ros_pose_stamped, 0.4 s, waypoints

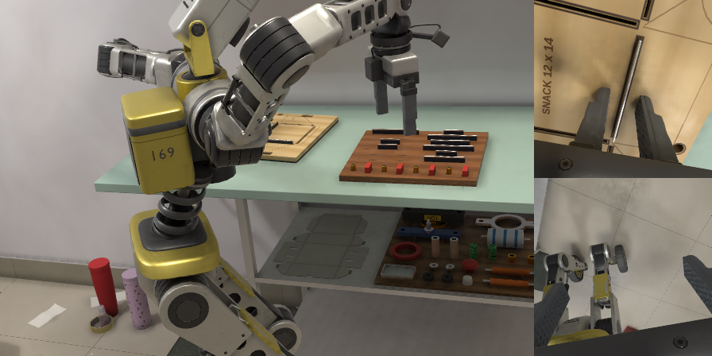R 330 -280 326, 0 0 -100, 0 -100 0, 110. L 138 600 30, 0 0 -100, -66 -75 0, 26. Base. Camera -159 -1466 811, 18 89 -41, 96 -25 -12
right_pose: {position: {x: 0.3298, y: -0.2798, z: 0.3265}, orientation: {x: -1.000, y: 0.000, z: 0.000, w: 0.000}}
right_gripper: {position: 0.1100}
left_pose: {position: {x: 0.1382, y: 0.6002, z: 0.0298}, orientation: {x: -0.936, y: 0.351, z: 0.001, w: 0.001}}
left_gripper: {position: 0.0259}
base: {forward: 0.0000, left: 0.0000, turn_left: 0.000}

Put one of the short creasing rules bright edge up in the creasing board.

right_pose: {position: {x: 0.3297, y: -0.2799, z: 0.3265}, orientation: {x: -1.000, y: 0.000, z: 0.000, w: 0.000}}
left_pose: {position: {x: 0.1394, y: 0.5988, z: 0.0402}, orientation: {x: -0.936, y: 0.351, z: -0.001, w: 0.000}}
base: {forward: -0.0001, left: 0.0000, turn_left: 0.000}
